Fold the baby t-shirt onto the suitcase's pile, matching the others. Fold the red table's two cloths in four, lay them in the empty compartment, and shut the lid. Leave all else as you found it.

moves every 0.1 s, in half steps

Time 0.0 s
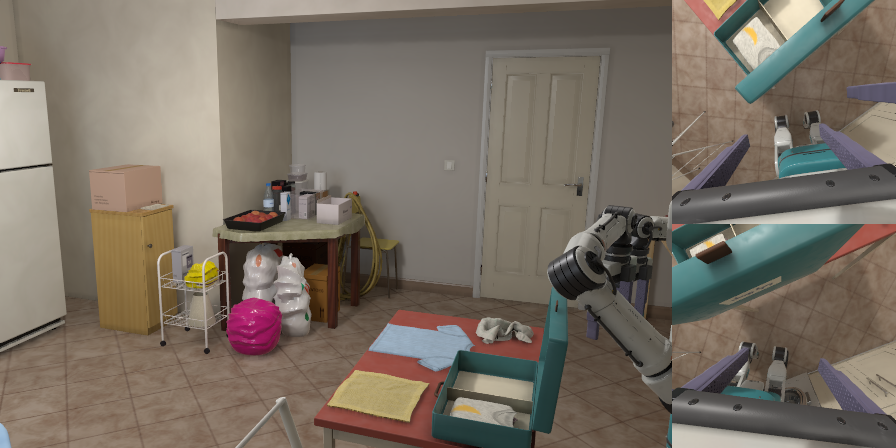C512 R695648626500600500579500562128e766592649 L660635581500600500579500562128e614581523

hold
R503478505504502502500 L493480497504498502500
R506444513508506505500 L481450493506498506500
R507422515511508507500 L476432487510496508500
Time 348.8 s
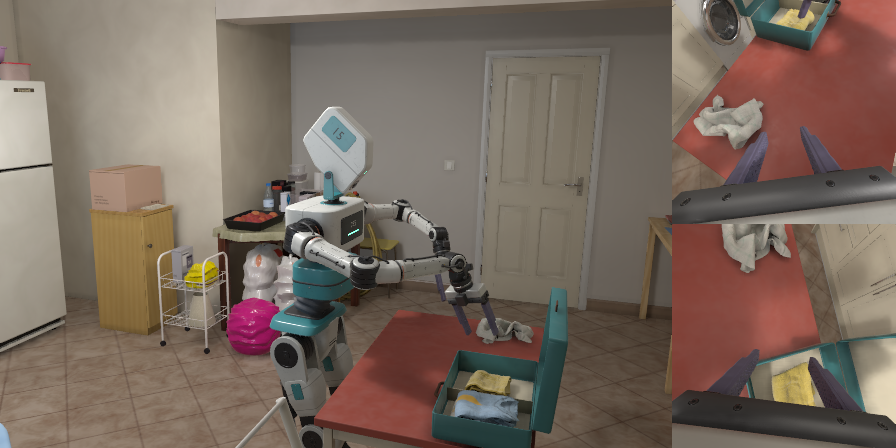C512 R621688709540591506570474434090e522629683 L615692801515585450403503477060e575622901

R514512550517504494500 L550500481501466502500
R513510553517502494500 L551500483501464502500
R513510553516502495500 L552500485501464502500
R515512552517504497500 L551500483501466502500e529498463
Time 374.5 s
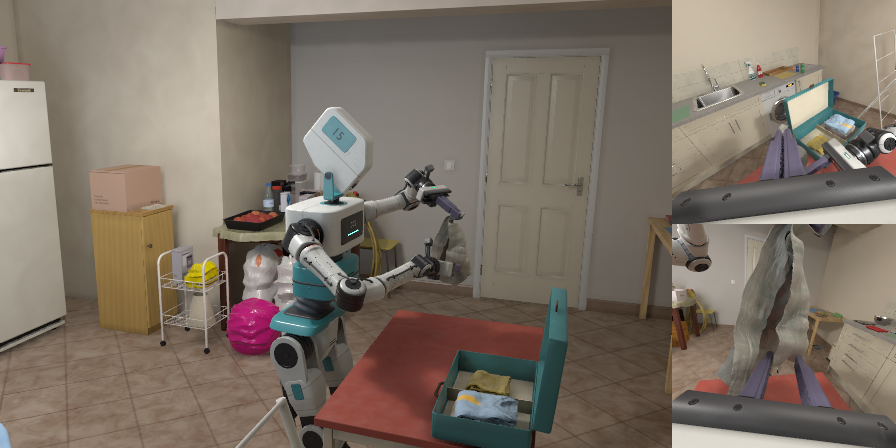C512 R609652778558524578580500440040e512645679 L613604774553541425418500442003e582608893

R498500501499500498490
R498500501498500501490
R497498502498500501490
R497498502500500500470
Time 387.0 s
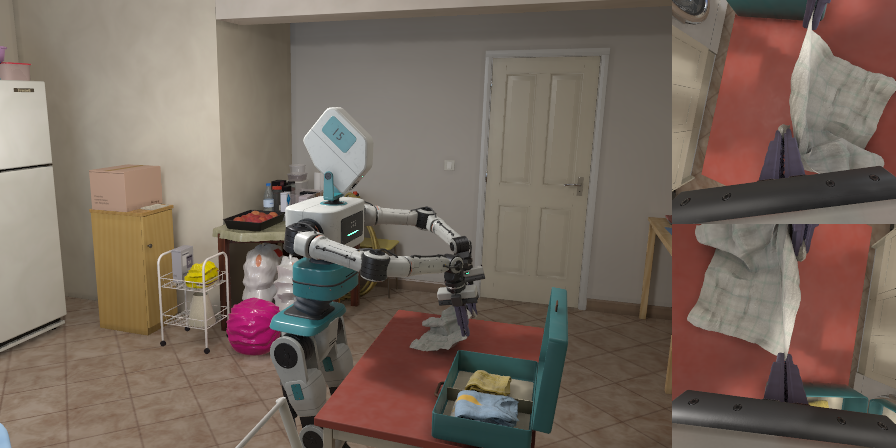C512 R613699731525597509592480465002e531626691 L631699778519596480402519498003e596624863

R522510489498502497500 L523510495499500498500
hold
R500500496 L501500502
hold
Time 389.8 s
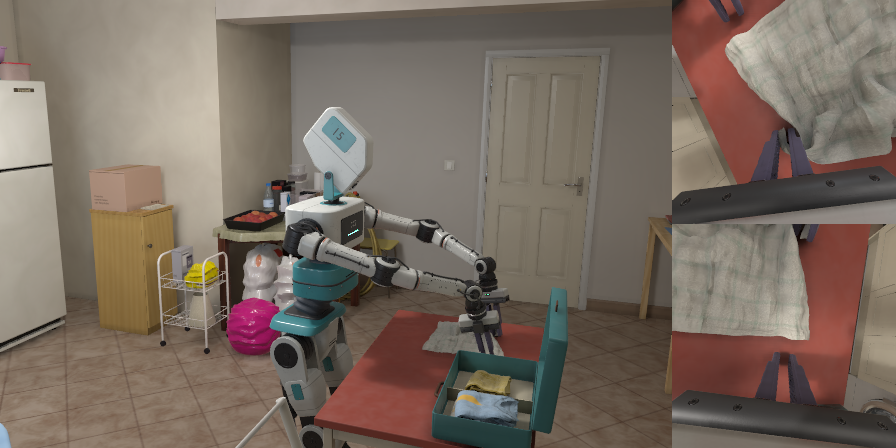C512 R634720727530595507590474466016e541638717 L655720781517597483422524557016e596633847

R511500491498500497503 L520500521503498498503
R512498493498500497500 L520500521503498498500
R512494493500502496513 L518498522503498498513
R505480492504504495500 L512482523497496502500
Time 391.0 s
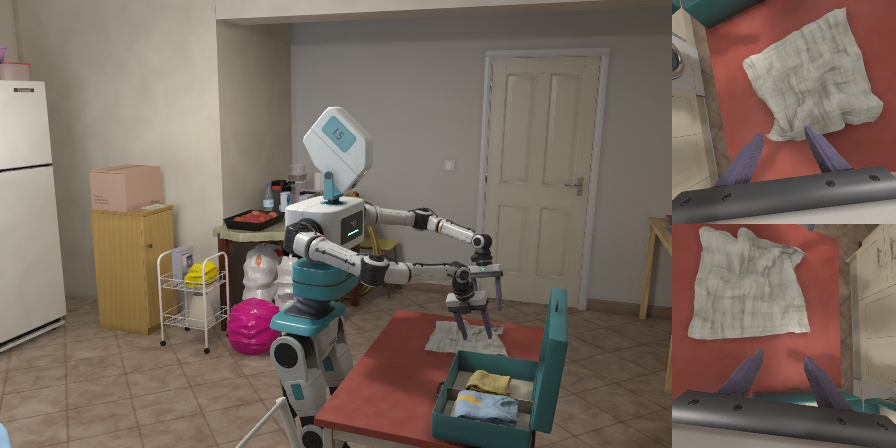C512 R621699730533592521587478456078e529630690 L648700797506595468412520543078e593625873

R432446530517498508512 L434444522487492517512
R432446530514500508500e466480460 L435444521487492517500
R438450529514500508500e470480467 L439448519489492516500
R461470517510498505500 L462468511493496511500
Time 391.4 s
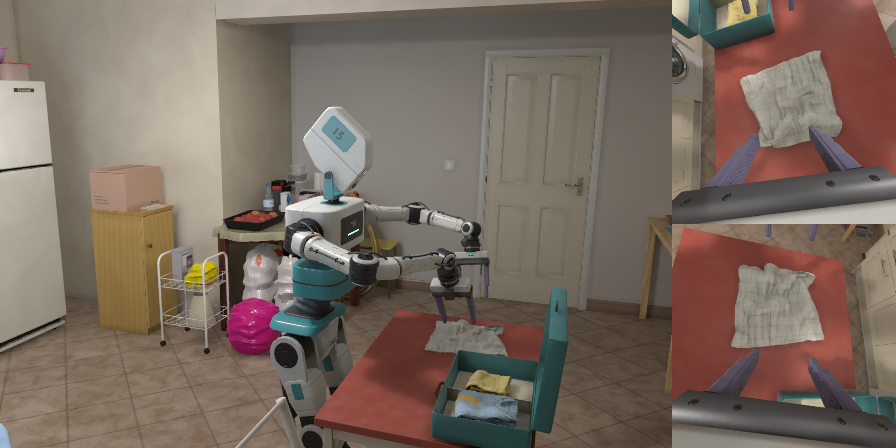C512 R608688735529591529588486455090e521626680 L635689801498592461408514536090e587622886

R487492506
hold
hold
B501500501
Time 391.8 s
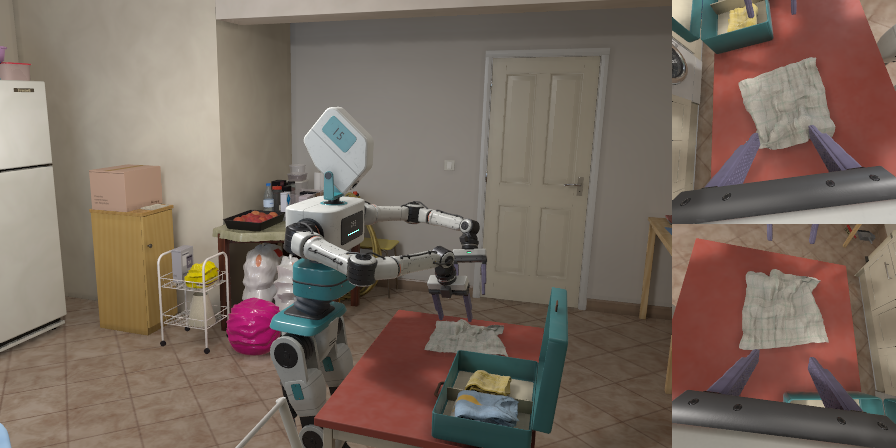C512 R605686737527590533589489455090e520626680 L632686802495591459407511535090e586622887

B509500511
B524501528
R505504501 L504502502 B537501543
B542502549
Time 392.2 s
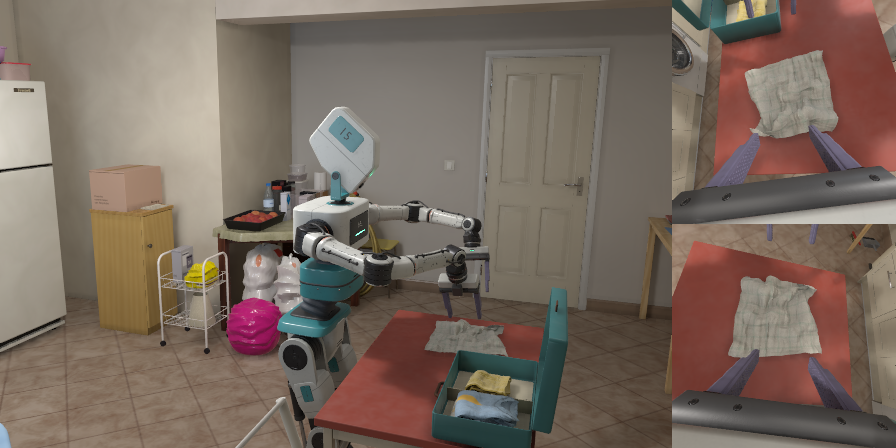C512 R617686743525590535592489462090e537626679 L639686810499591459405511528090e587622891

B537502544
B525501530
L497498499
R495496496
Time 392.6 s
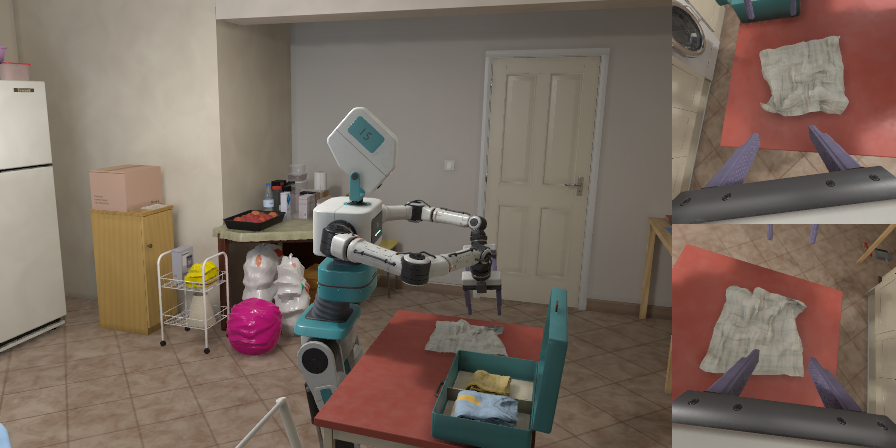C512 R634687752521591537595490471090e559626681 L649687821502591458402511518090e589622896

L496496498
hold
hold
hold
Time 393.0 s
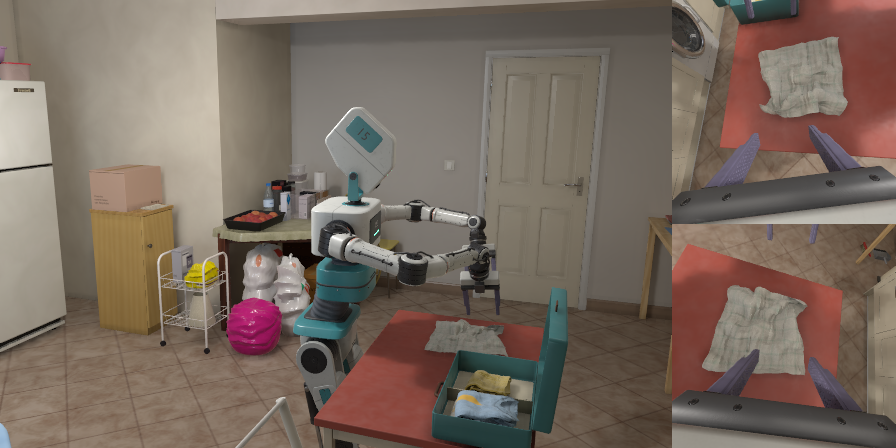C512 R632686751521591537595490471090e558626680 L648686820502591459402511519090e589622896

hold
R493514504495500503504 L507508489504486502492
R488528507491502508508 L513518476509472506484
R485532509489502509500 L516522472511468507500
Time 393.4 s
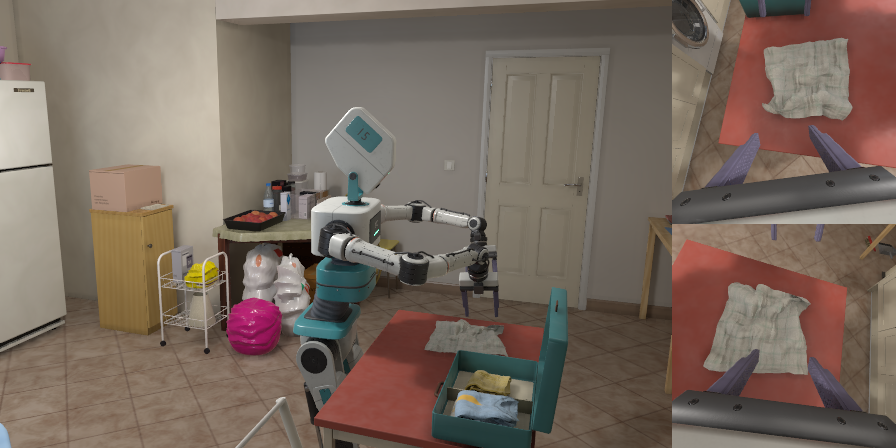C512 R631689752519592534595491470090e559626682 L649688817504592462401508509090e591622893

R484532508489502509512 L515520475511468507476
R484532508489502509500 L514520473509468506500
R484532508489502509504 L514520473510468505492
R485530509489502509500 L514520473510468505500
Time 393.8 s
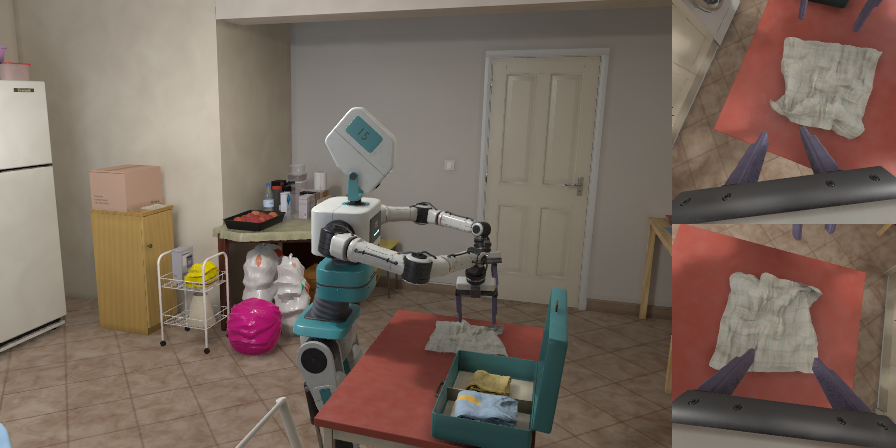C512 R627696754513596526595495469106e562627687 L652693811507595471401503485058e596623886

R486530508489502509504 L514518473509468506492
R486530508489504509500 L512520474510468508500
R484532508489502509500 L513520476511468507495
R487534506489502509500 L510520475508470505500e519496458
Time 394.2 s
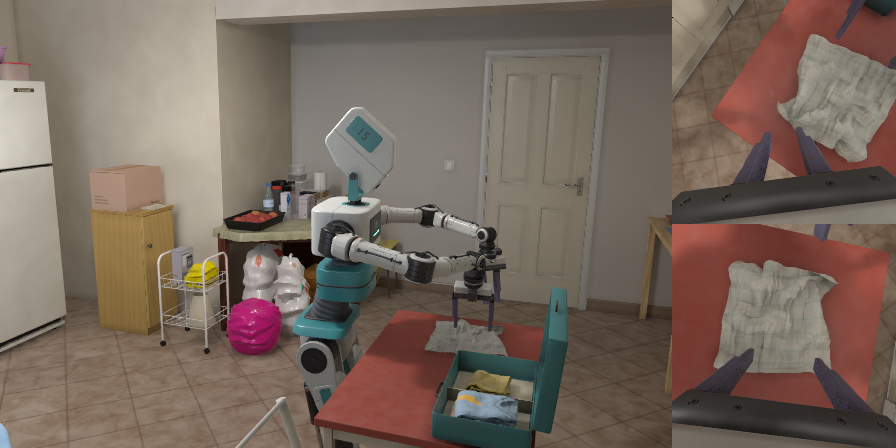C512 R624703755506598517595499468110e565628692 L655697805508598480408500461045e601623876

R490532503489502505500 L507522477507472503496
R492532502488502503500 L506524480507472503500
R493534504490502503500 L506526480505472504495
R493534504490502503500e510504524 L508524479505474504500
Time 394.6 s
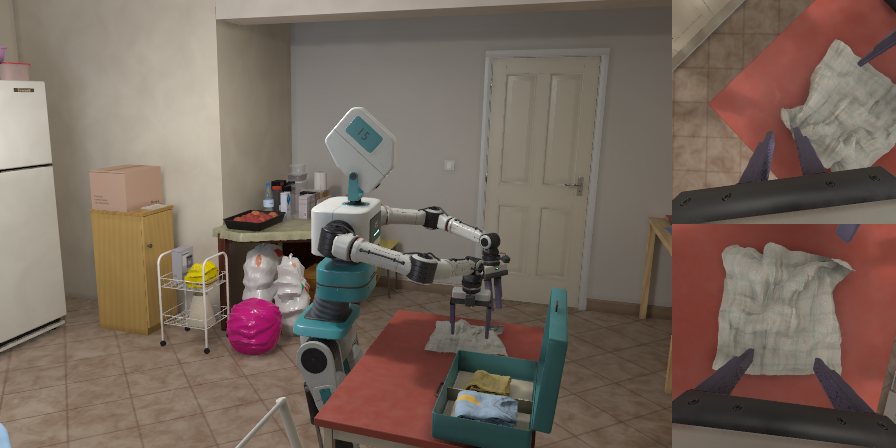C512 R622711756503600509594500466110e568631698 L657702801509599487419499442036e604624867

R492534502490502503500 L508524479505474504496
R494532501489502505500 L506524480505474504500
R492532502490502503500 L505522481507474503500
R495518503494502501500 L503514486
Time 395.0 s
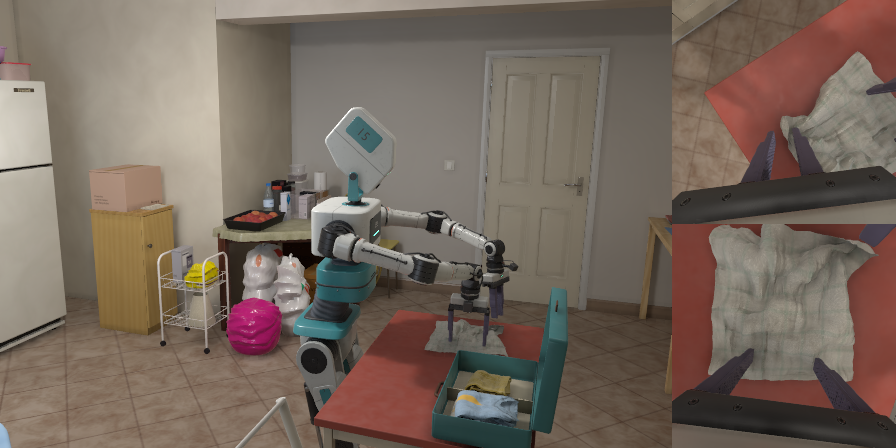C512 R621717757500600502594500465110e570633704 L658707796507599492430499429032e606627858

L501504495500496500500
hold
hold
hold
hold
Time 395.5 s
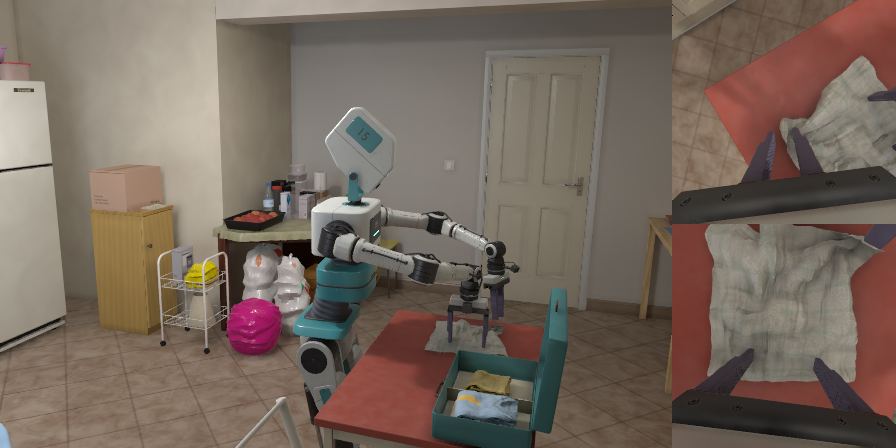C512 R620719757500600500593500464110e570633704 L659708795508599493433500426032e606627857

R500506500 L500514500
R500512500 L502526499
R500514500 L503532498
R500512500 L504530500
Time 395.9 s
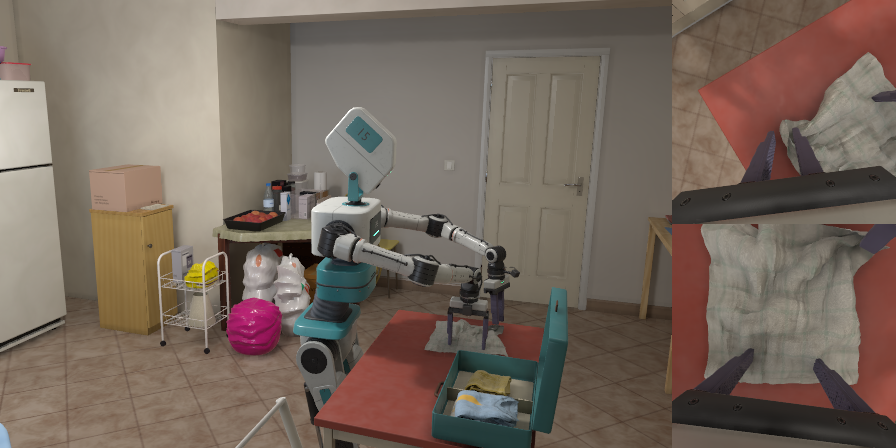C512 R620721757500600500593500464110e570634705 L659713795507599493433500426032e606629856

R500512500 L503530498
R500510500 L503528498499500498489
R500506500 L502518499
L499506498502500499479
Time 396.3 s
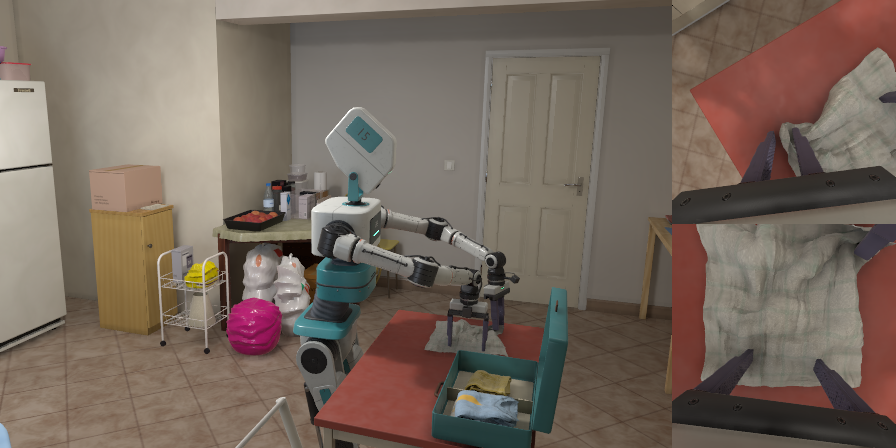C512 R620723757500600500593500464110e569635705 L660718795508599493433500426022e606632854

hold
L499498498500500500488
L499498498
hold
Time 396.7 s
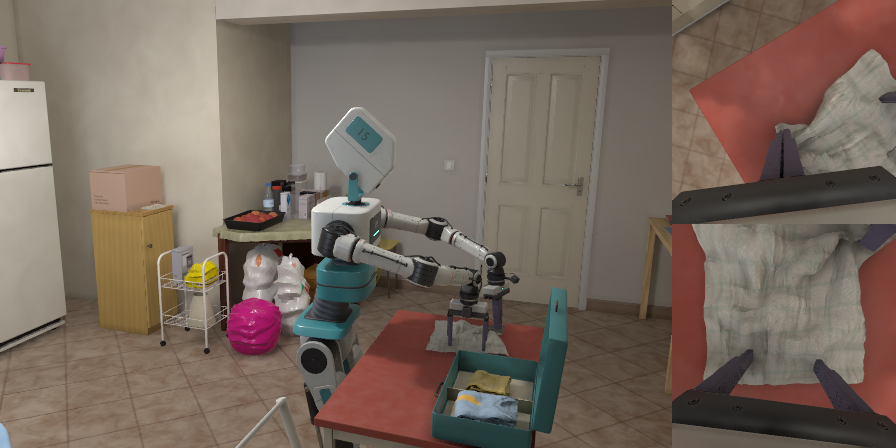C512 R620723757500600500593500464110e570635705 L659718794508599493433500426002e606632854

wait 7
L497500499
hold
hold
hold
R500502500
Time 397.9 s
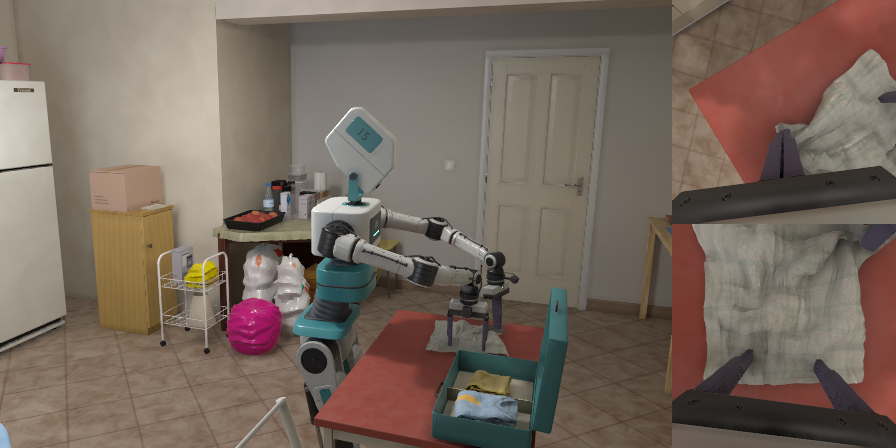C512 R620723757500600500593500464110e569635705 L659718794508599493433500426002e606632854

R500506500
R500508500
R500508500
R500508500
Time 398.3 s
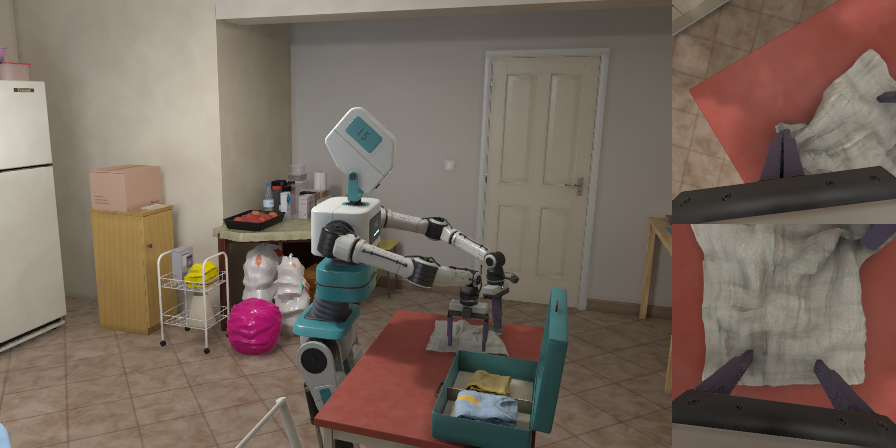C512 R620723757500600500593500464110e569636705 L659718794508599493433500426002e606632854

hold
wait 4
R495508489 L499502491500496500500
R491508477 L498502485500492500500
R488508470 L496502482500490500500e504494484
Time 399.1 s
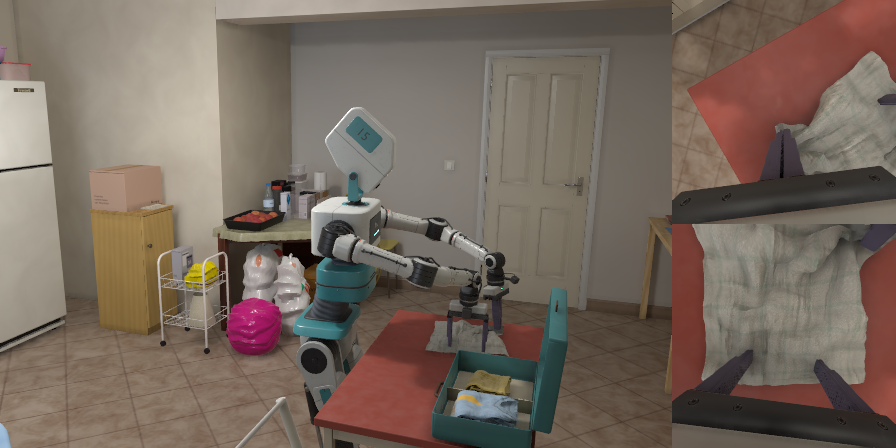C512 R620723755500600500593500465110e569636703 L659718793508599493435500424002e606633853

R487508468 L496502482500490500500
R487508468 L496502482500492500500
R488508470 L494504483500492500500
R488508470 L494502483500490500500
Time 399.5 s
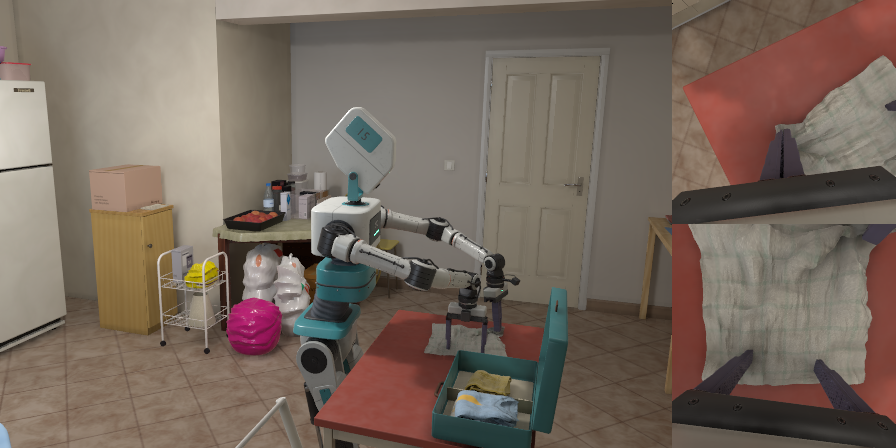C512 R617723749500600500593500464110e566635697 L657719789509599494441500419002e606632849

R488508470 L496502482500490500500
R488508470 L496502482501490502500
R487508471 L496502482501490502500
R486508469 L495502480500492500500
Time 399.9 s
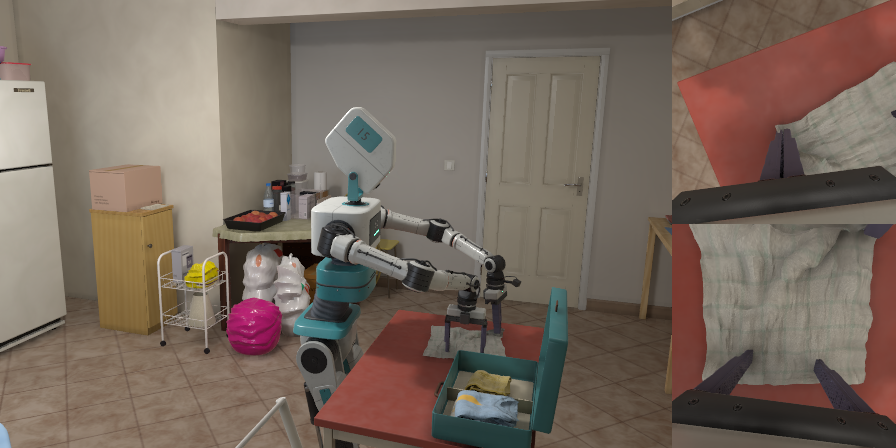C512 R615723743500600500593500464110e564635692 L656719785508600495447500415002e606632845

R487508468 L496502482499492498500
R488508470 L496502482500490500500
R488508470 L496502482500490500500
R487508471e488494480 L496502482500492500500
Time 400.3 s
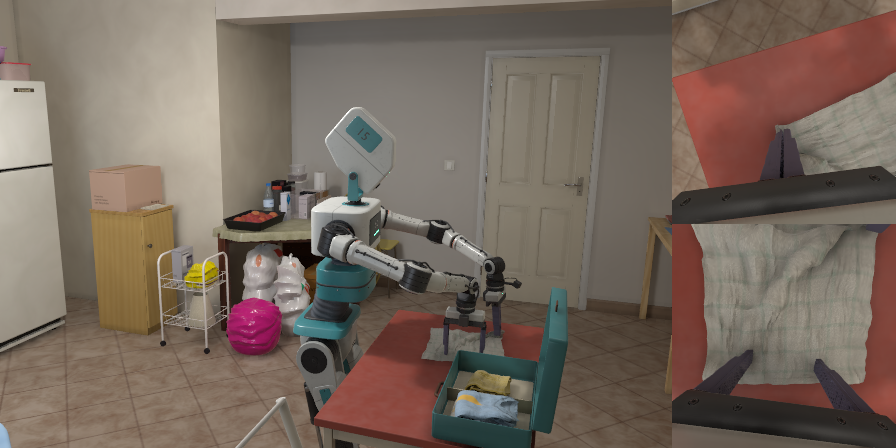C512 R613723737500600500593500464110e561634687 L655719780509599495453500412002e606633842

R486508469 L494504483500492500500
R487508468 L496504482500490500500
R488508470 L497502483500490500500
R492508479 L498502489
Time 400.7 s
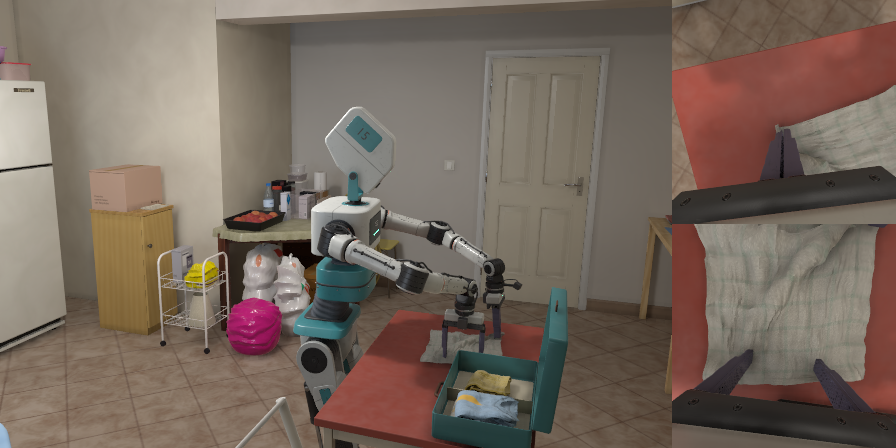C512 R611723732500600501594500465110e558633683 L654720776509599496459500409002e606633839

hold
hold
hold
R495494499498502501500
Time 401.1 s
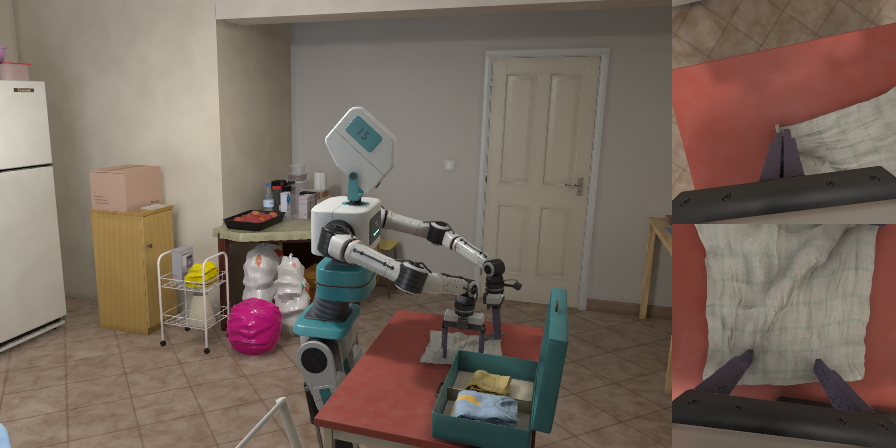C512 R610723731500600501594500465110e558633682 L654720776509599495460500409002e606634838

R491480501498504501500
R496470505500506500500 L500500500
R496468509500508500496
R491474520498516501500
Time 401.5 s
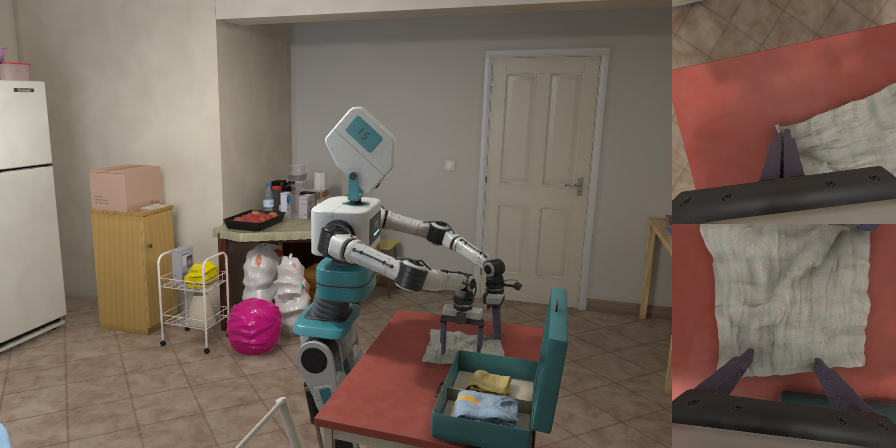C512 R609718732500600500592500461110e557631681 L654720776509599496460500409002e606634838

R485478530498526501492
R484480535500532500500
R482482536500532500496e511488510
R482482536500532500500e512490512
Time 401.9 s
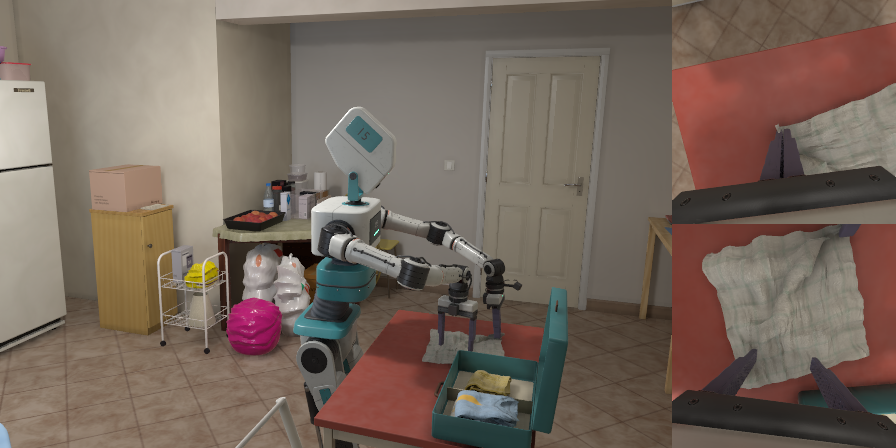C512 R606714738500600499582500443098e559629683 L654720776509599496460500409002e606634838

R484482535500532500496
R484482535500532500500
R484482535500532500496
R482482536501532502500
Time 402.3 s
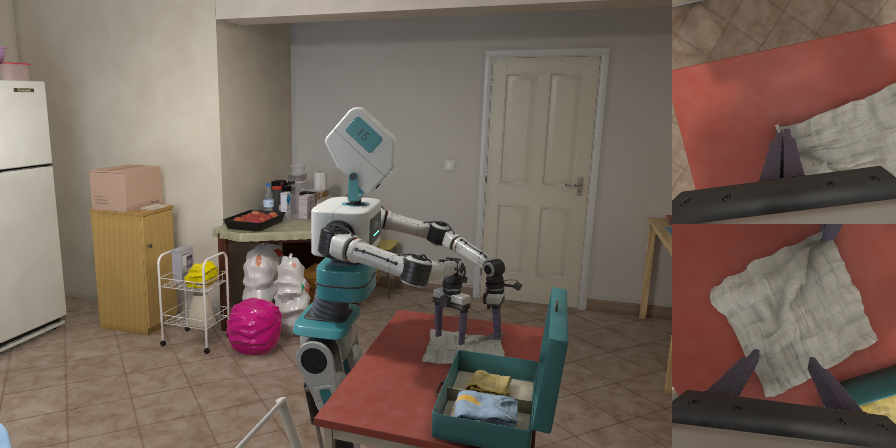C512 R602709747500600499564499423090e561629686 L654720776509599496460500409002e606634838

R484482535501534502495
R484482535500532500500
R484482535500532500500
R490490534500532500500
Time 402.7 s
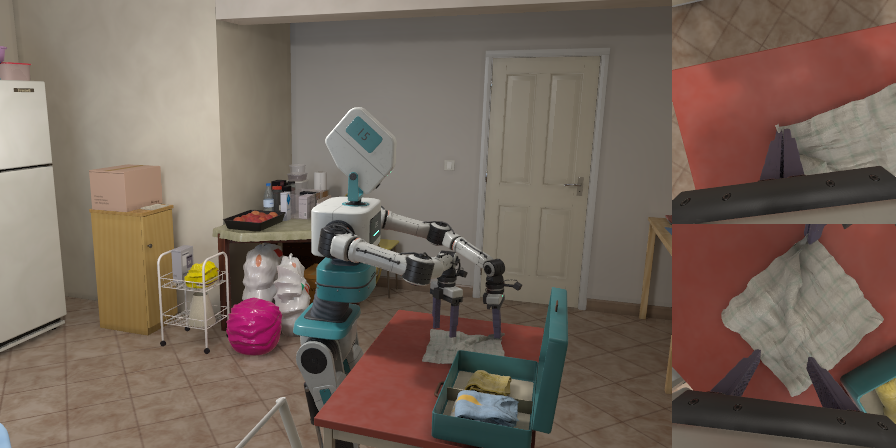C512 R598705755500600499542500409085e564628689 L654720776509599496460500409002e606634838

R495502531500532500495
R498506532500532500500e511504522
R498506532501532502500e512502523
R500504531500532500500
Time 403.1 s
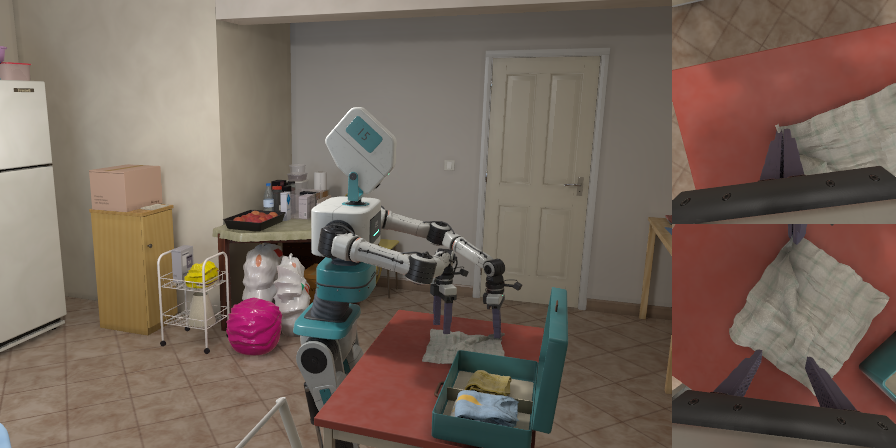C512 R597706762499600500519500402080e567629695 L654720776509599496460500409002e606634838

R500504531500532500496
R498504532502532499500
R498506532502532499497
R500506531500532500500
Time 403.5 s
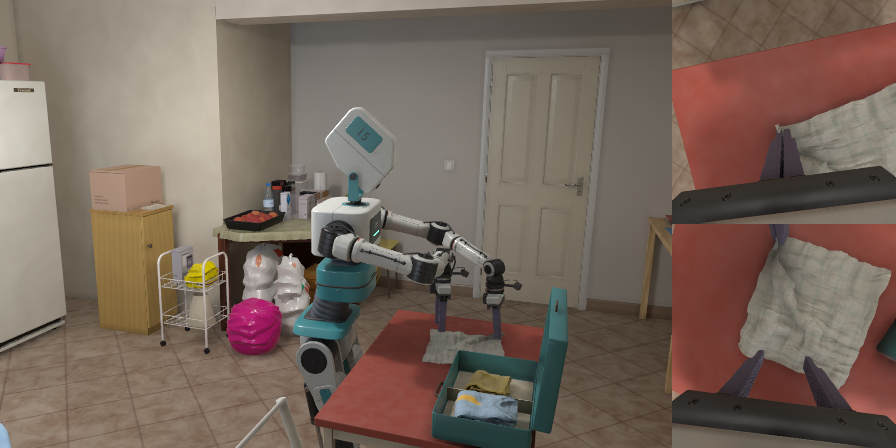C512 R597707769499600500494500400073e568631700 L654720776509599496460500409002e606634838

R500504531500532500500
R499504529500532500500
R497506530500532500495
R498506532500532500500
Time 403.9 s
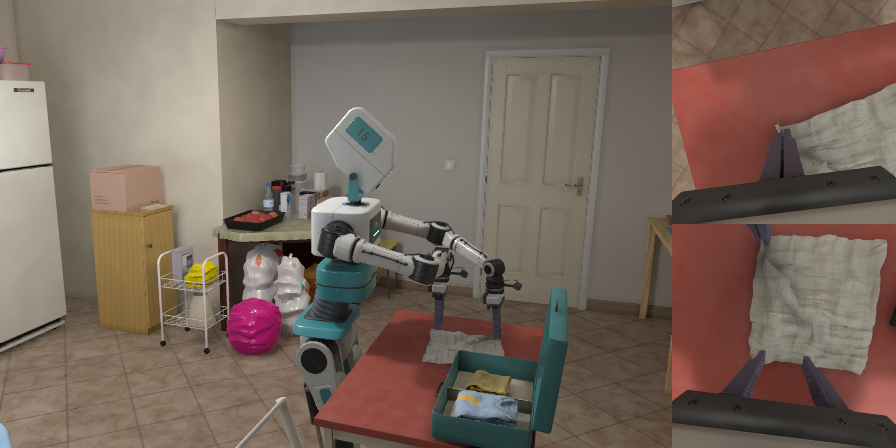C512 R597708776499600500469500405068e570634706 L654720776509599496460500409002e606634838

R499504529502530499500
R499502517502518499500
hold
R501500502
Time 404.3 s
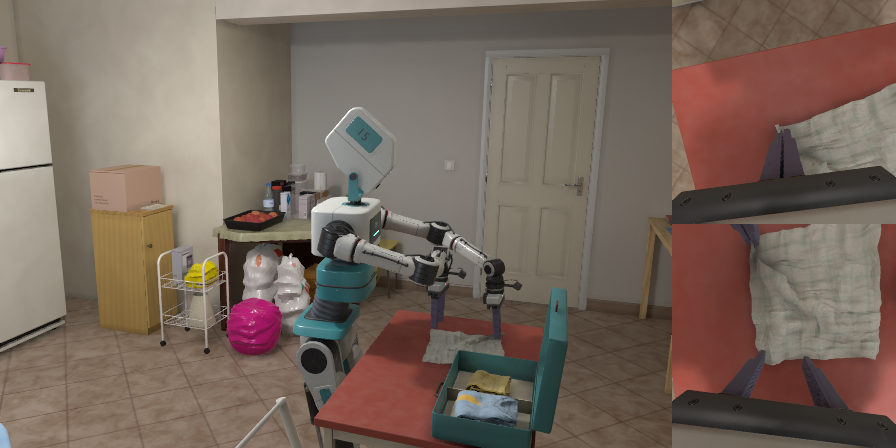C512 R597708779499600500456500410068e571635709 L654720776509599496460500409002e606634838

hold
R501502502500498500488
R503510512500494500500
R506518525500490500476
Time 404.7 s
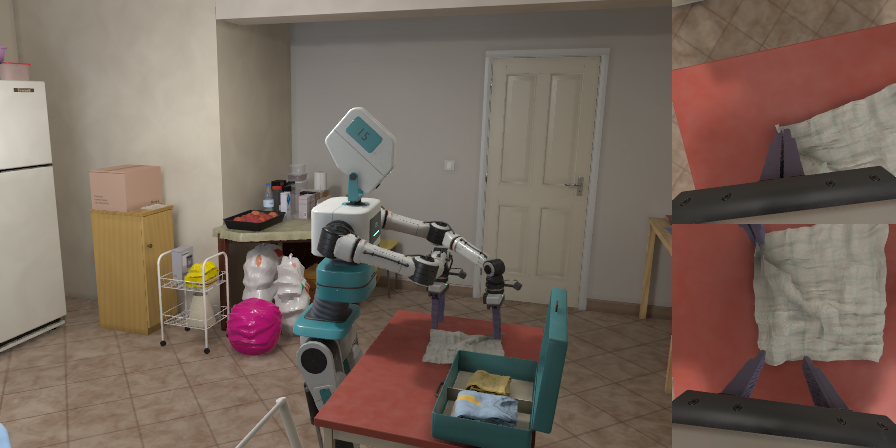C512 R597709781499600500458500409068e571636710 L654720776509599496460500409002e606634838

R507522531500488500500e506502534
R509522530499486498479
R509520530499486498500
R508522528500488500500
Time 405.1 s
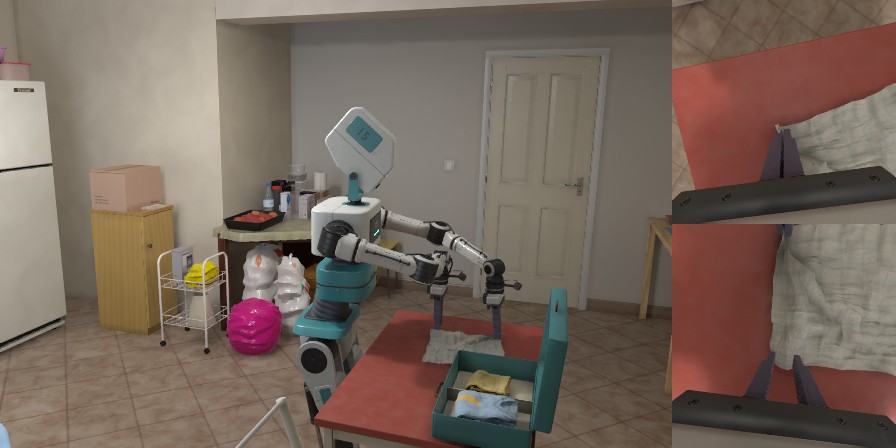C512 R599714787500600500467500406033e572637718 L654720776509599496460500409002e606634838

R506522517
R501522506
R500520500
R500520500
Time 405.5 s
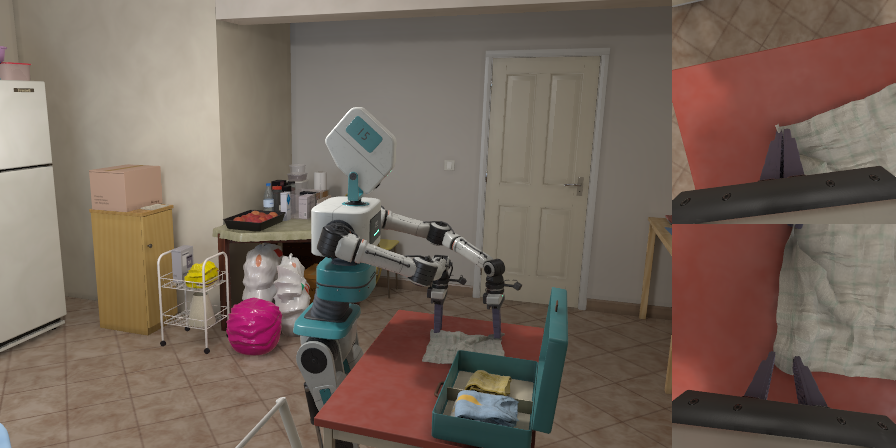C512 R600719790500600500470500405033e572639721 L654720776509599496460500409002e606634838

R500522500
R498520501
R500512500
hold
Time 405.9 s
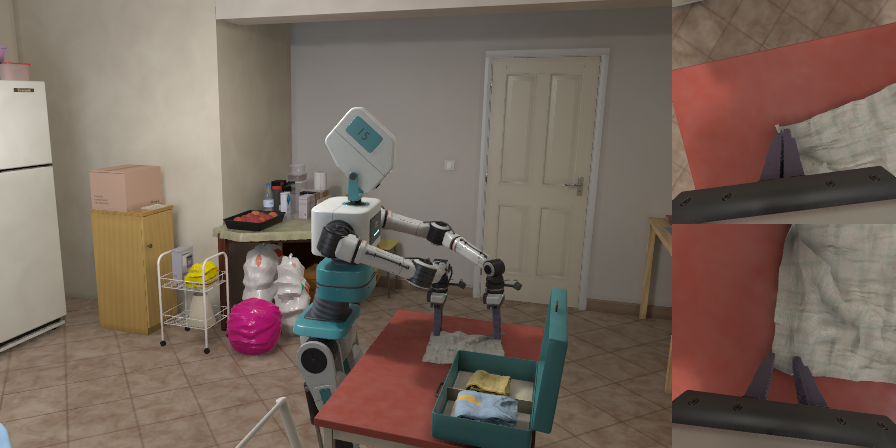C512 R599723790500600500469500405033e571641722 L654720776509599496460500409002e606634838

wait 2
R500500500
R500504500
R500508500
R500508500
R500508500
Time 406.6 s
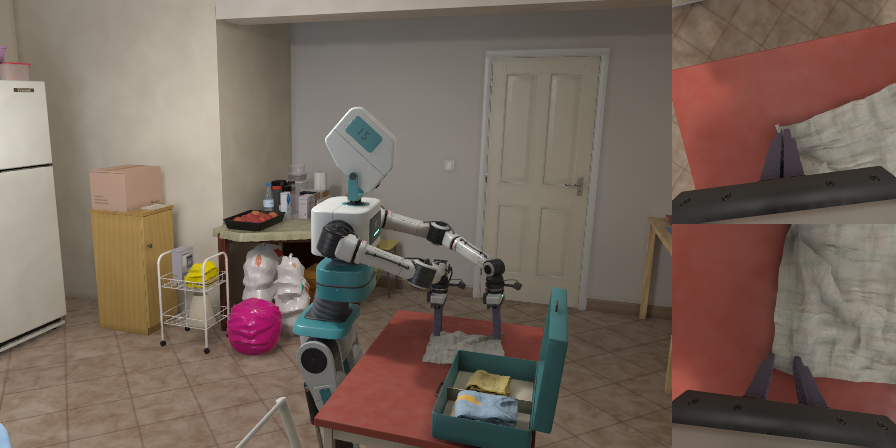C512 R600723790500600500470500405033e571642722 L654720776509599496460500409002e606634838

hold
hold
hold
R499508498500500500494
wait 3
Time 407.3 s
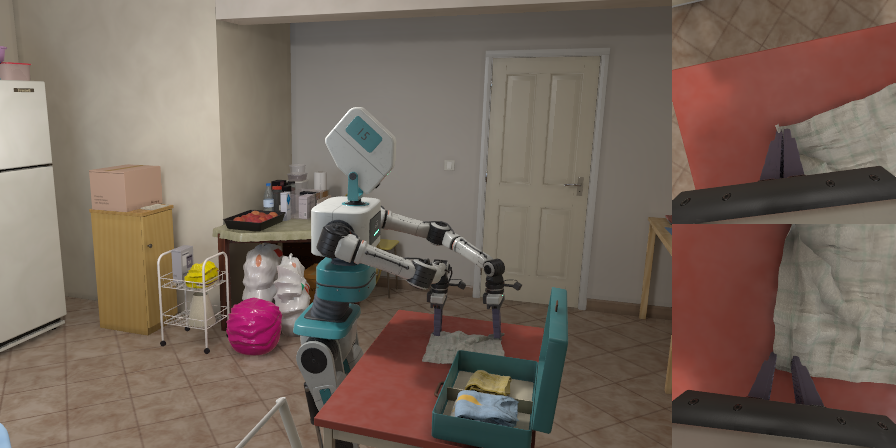C512 R600723790500600500470500405027e571642722 L654720776509599496460500409002e606634838

hold
hold
R499508498500500500495
hold
R498508497500500500497
